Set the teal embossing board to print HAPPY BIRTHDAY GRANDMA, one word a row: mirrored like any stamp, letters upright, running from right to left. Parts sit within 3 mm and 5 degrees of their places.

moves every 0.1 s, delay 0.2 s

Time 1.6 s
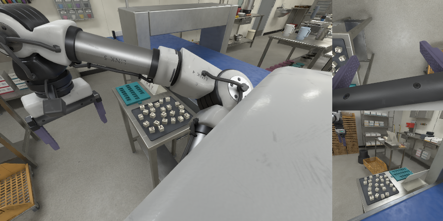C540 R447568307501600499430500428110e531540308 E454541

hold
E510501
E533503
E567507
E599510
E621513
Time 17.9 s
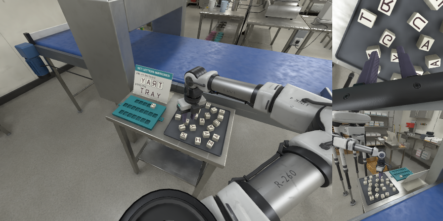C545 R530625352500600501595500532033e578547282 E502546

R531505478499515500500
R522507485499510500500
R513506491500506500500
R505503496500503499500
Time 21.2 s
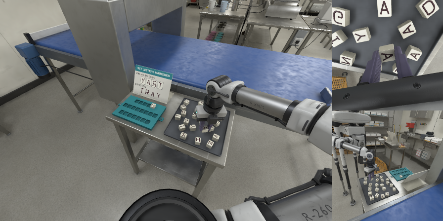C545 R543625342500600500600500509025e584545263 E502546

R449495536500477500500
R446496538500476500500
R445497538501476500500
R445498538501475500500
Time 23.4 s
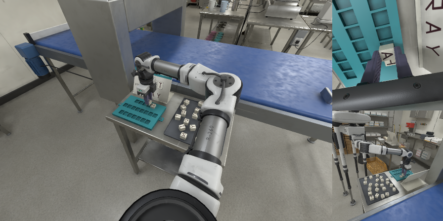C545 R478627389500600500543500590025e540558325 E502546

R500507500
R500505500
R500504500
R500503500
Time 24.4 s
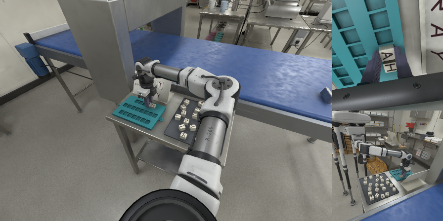C545 R478632389500600500543500590025e540561325 E502546

R500499500
R500492500
R501486500500499500500
R507486498500496500500
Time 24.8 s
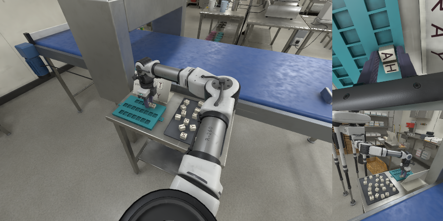C545 R478632389500600500543500590033e540561325 E502546

R514489496500492500500
R525491494500485500500
R534492492500479500500
R544494491500474500500
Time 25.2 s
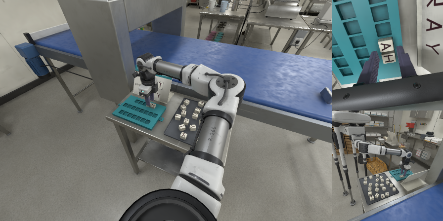C545 R481627388500600500538500593033e542558323 E502546

R551496491500470499500
R554499494501468499500
R554501496500468499500
R548503499500472499500
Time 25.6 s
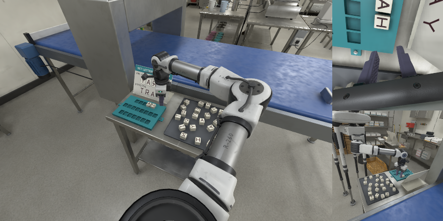C545 R499624384500600500501500600033e555557315 E502546

R540505501500477500500
R529508502500482500500
R520508501500488499500
R510505501500494499500
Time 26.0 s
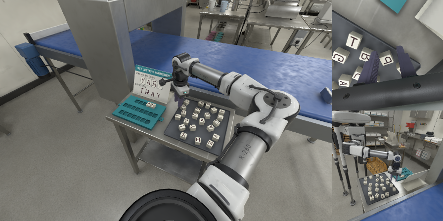C545 R520625383500600500460499592033e565560306 E502546

R503502500
hold
hold
R501506500
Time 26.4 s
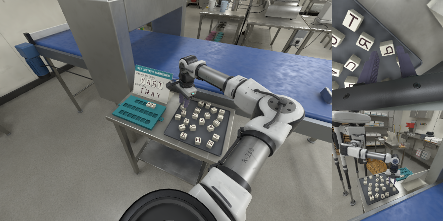C545 R525628384500600500450500587033e567561305 E502546

R501511501
R501512501
R500510500
R500507500
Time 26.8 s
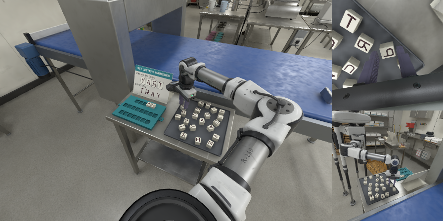C545 R525631384500600500450500587033e567563305 E502546

R500504500
R500502500
hold
hold
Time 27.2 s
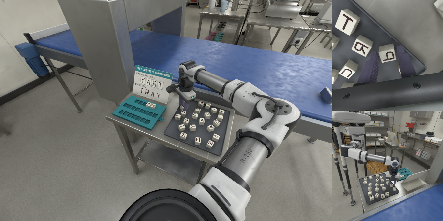C545 R525633384500600500450500587033e567564305 E502546

R500500500500500500467
hold
hold
hold
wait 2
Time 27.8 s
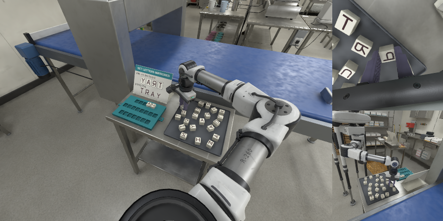C545 R525633384500600500450500587025e567564305 E502546

R500499500
R500495500
R500489500
R500485500
R499483500
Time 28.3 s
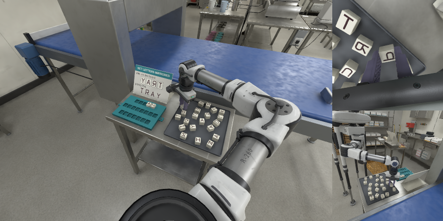C545 R525632384500600500450500587025e567564305 E502546

R493486501500504500500
R483490502499509500500
R471492504499514500500
R460493506500520501500
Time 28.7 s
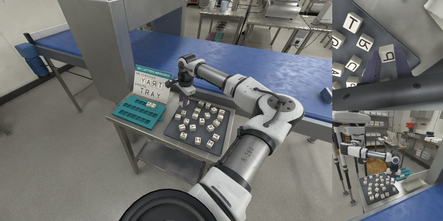C545 R523626384500600500454500589025e567561305 E502546

R449494508501526501500
R441495509500530501500
R438496509500532500500
R439498509500532500500
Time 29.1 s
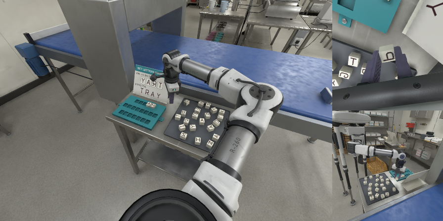C545 R505623387500600500485500599025e558558312 E502546

R446500507500529501500
R455502506500524501500
R468504505501517500500
R478506503501512500500
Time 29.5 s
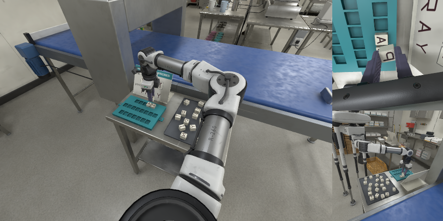C545 R480622391500600500529500596025e541557323 E502546

R489509502
R497511501
R500508500
hold
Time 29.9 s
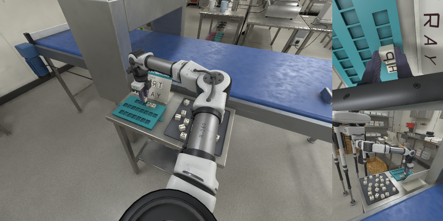C545 R472625392500600500543500590025e534558327 E502546

hold
hold
R500505500499501500500
R500509500
R500511500
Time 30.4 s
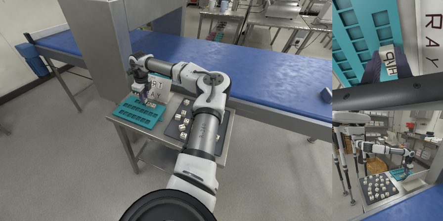C545 R472627392500600501543499590025e534559327 E502546

R500509500
R500507500
R500506501
R500506500
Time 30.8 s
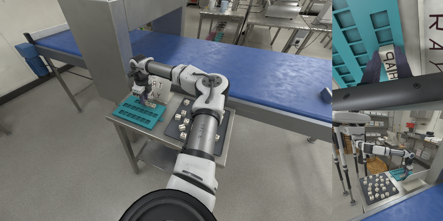C545 R472631392500600500544500590025e534561328 E502546

R500503500
R500501500
hold
hold
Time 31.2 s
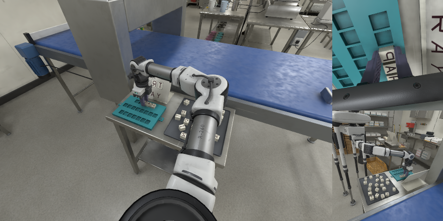C545 R472633392500600500544500590025e534562328 E502546

R500501500500500500510
R500501500500500500508
hold
hold
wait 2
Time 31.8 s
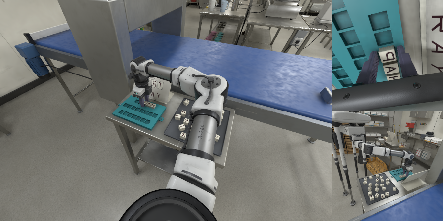C545 R472633392500600500544500590033e533562328 E502546

R500496500
R500489500
R504485499500499500500
R512488497500498499500
R524492494500496499500
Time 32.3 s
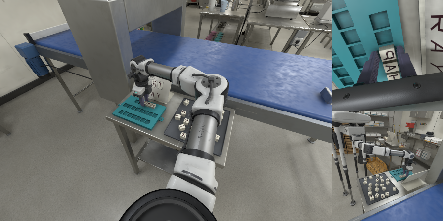C545 R472631392500600500544500590033e534561328 E502546

R536493490500493500500
R548493487500491500500
R558494485500489500500
R563496483500488500500
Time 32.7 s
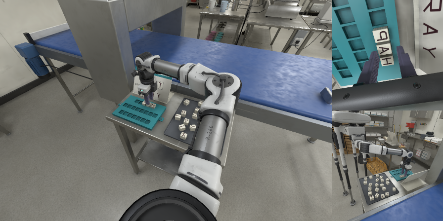C545 R480627390501600500539500592033e542558324 E502546

R565498483499488500500
R565499483499488500500
R565499483499487500500
R565500482500487499500
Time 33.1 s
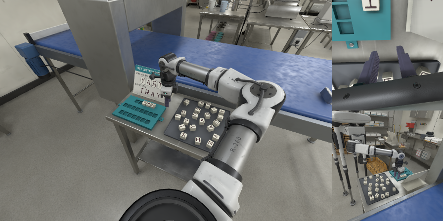C545 R508625382500600500521500598033e560556310 E502546

R565502482500488499500
R560504484500489500500
R552504487499490500500
R541505490499492499500
